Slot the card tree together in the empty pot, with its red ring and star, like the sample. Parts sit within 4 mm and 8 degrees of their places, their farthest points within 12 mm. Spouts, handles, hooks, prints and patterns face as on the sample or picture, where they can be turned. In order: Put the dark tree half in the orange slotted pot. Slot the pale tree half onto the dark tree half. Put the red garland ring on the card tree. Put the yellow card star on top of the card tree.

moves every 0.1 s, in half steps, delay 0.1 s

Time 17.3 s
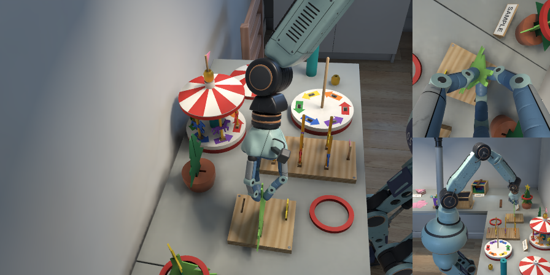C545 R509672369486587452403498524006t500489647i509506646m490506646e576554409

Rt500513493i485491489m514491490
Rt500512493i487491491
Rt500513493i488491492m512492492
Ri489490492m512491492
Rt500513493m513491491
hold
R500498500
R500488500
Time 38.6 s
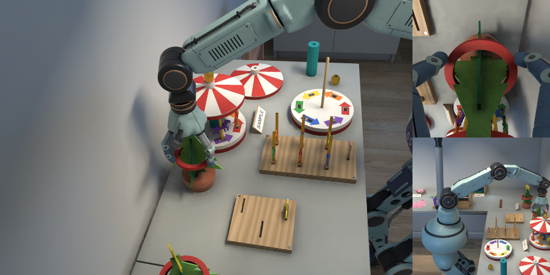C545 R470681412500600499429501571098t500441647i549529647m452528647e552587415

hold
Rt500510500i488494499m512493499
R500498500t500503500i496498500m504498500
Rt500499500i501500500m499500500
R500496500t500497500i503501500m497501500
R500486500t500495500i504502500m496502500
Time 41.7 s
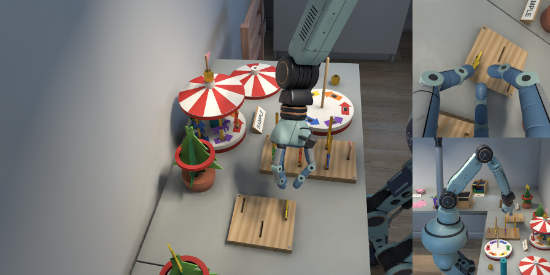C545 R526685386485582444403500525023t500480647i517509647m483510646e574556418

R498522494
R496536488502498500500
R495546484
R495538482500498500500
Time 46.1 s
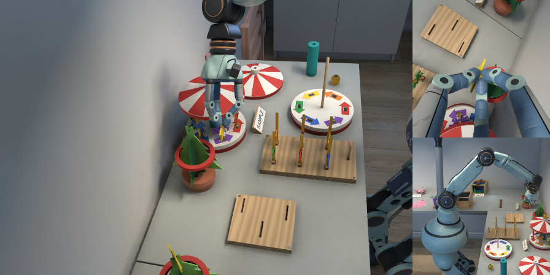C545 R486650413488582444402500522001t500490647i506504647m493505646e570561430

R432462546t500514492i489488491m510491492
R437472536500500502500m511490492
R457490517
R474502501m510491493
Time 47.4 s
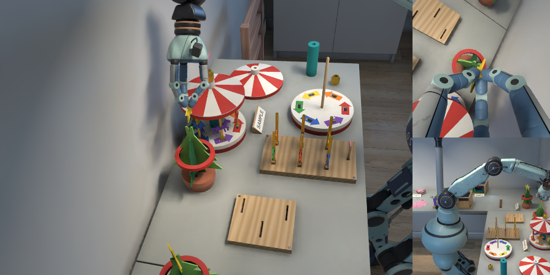C545 R471645418488581443402501522001t500490647i506504647m493504645e561573433

R493512476
R496518486498500498500
R500520494
R500520500m505493496
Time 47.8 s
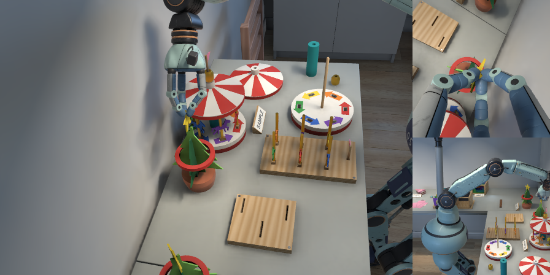C545 R470648413490580441403504523001t500490647i506504647m493504646e559576432

R500522500
R500522500
R500520500t500513493m505492496
R500516500t500514493i492489494m507491495
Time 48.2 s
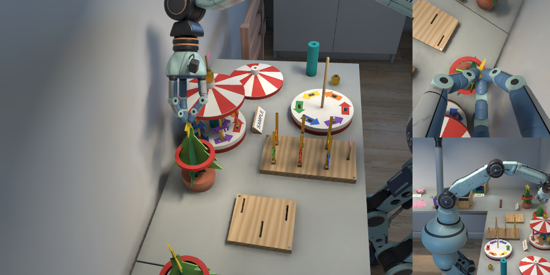C545 R470653413489580441403504523001t500490647i506504647m493504645e558577433

R500510500t500515492i491488493m508490494
Ri490488492
Rt500512494i494491495m504493497
hold
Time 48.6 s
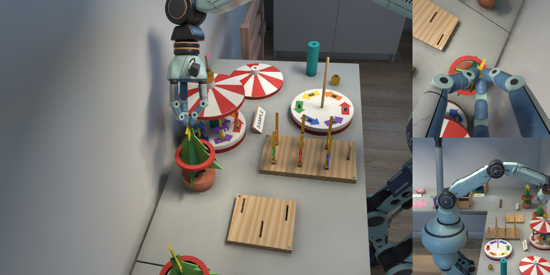C545 R470654413489580441403504523001t500490647i506504647m493504646e558577433

Rt500509495i496494496m503495497
Rt500503499i498498499m501498499
R500498500t500499500i501500500m499500500
Rt500497500i503501500m497501500
R500496502t500495500i504502500m496502500
R500488508t500490499i512507499m489506500
R502476514t500492499i510506500m491505501
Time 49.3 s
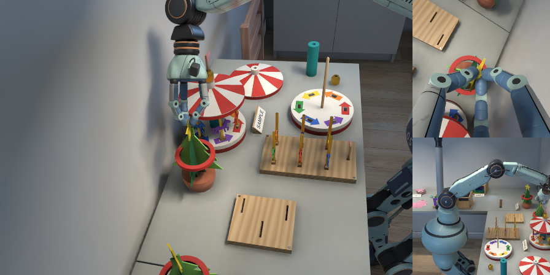C545 R470653414489580441403504523012t500484647i510506647m489506646e558577433

R509464522t500496499i507504500m494503501
R515452528t500497500i505503501m496503501
R527438525t500486500i513508500m487508500
R535428523t500483500i516509500m485509500
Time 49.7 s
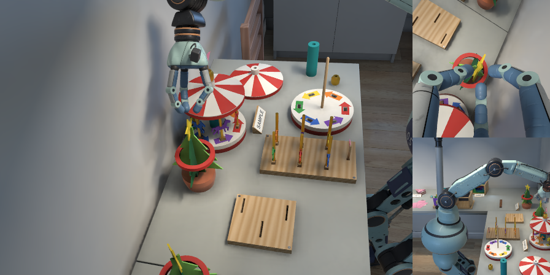C545 R473644419489580441403504523027t500478647i518511647m482510647e563571435

R517436525
R493452526i507504500m493504500
R479472523
R479484517
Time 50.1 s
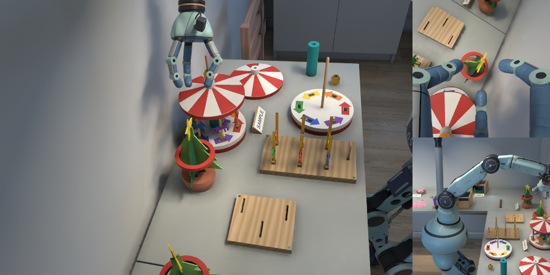C545 R475632424489580441403504523059t500462647i532519647m468519647e564570437

R488494508
hold
hold
hold
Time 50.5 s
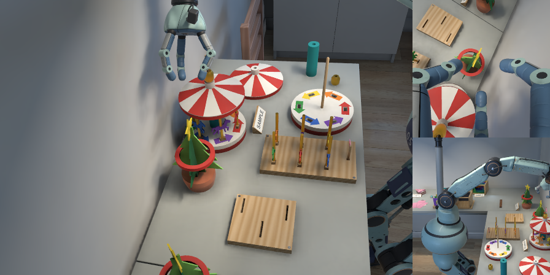C545 R473630426490580441403504523059t500462647i532519647m468519647e562572438

hold
hold
hold
hold
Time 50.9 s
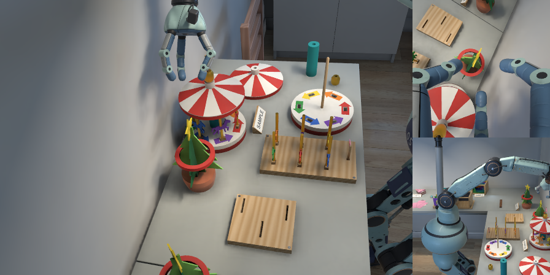C545 R473630426489580441403504523060t500462647i532519647m467519647e562572438

hold
hold
hold
hold
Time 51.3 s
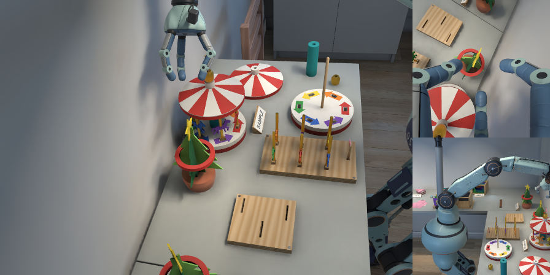C545 R473630426489580441403504523060t500462647i532519647m467519647e562572438

done
